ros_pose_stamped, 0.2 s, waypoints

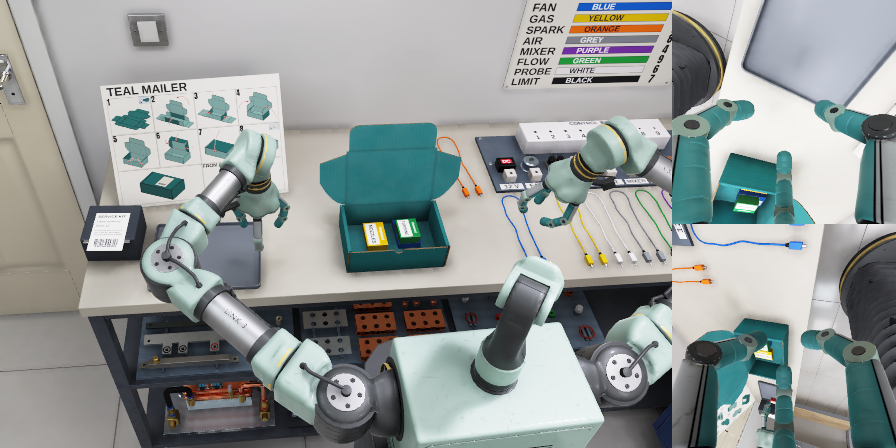R 444 -251 1051, 25 25 -94, -85 51 -9, 40, tips 0 -28 147, 24 14 147, -24 14 146. L 543 319 939, 7 -2 -100, 59 81 3, 68, tips 0 42 146, 36 -21 146, -37 -21 146. Base. Camera -416 333 1977, 67 -13 -73, -14 -99 4
right_pose: {position: {x: 0.4435, y: -0.2507, z: 1.0506}, orientation: {x: -0.493, y: 0.852, z: 0.045, w: 0.173}}
right_gripper: {position: 0.0396}
right_thumb: {thumb_x: 0.0000, thumb_y: -0.0278, thumb_z: 0.1466}
right_index: {index_x: 0.0242, index_y: 0.0139, index_z: 0.1467}
right_middle: {middle_x: -0.0240, middle_y: 0.0138, middle_z: 0.1463}
left_pose: {position: {x: 0.5433, y: 0.3191, z: 0.9386}, orientation: {x: 0.309, y: 0.950, z: 0.003, w: 0.035}}
left_gripper: {position: 0.0682}
left_thumb: {thumb_x: 0.0000, thumb_y: 0.0425, thumb_z: 0.1464}
left_index: {index_x: 0.0360, index_y: -0.0206, index_z: 0.1460}
left_middle: {middle_x: -0.0369, middle_y: -0.0209, middle_z: 0.1463}
base: {forward: 0.0000, left: 0.0000, turn_left: 0.000}

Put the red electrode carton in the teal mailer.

right_pose: {position: {x: 0.4436, y: -0.2508, z: 1.0506}, orientation: {x: -0.493, y: 0.852, z: 0.045, w: 0.173}}
right_thumb: {thumb_x: 0.0000, thumb_y: -0.0276, thumb_z: 0.1464}
right_index: {index_x: 0.0241, index_y: 0.0138, index_z: 0.1466}
right_middle: {middle_x: -0.0234, middle_y: 0.0134, middle_z: 0.1466}
left_pose: {position: {x: 0.5468, y: 0.4128, z: 0.9283}, orientation: {x: 0.326, y: 0.945, z: 0.006, w: 0.032}}
left_gripper: {position: 0.0685}
left_thumb: {thumb_x: 0.0000, thumb_y: 0.0426, thumb_z: 0.1464}
left_index: {index_x: 0.0362, index_y: -0.0206, index_z: 0.1460}
left_middle: {middle_x: -0.0370, middle_y: -0.0205, middle_z: 0.1467}
base: {forward: 0.0002, left: -0.0001, turn_left: 0.000}
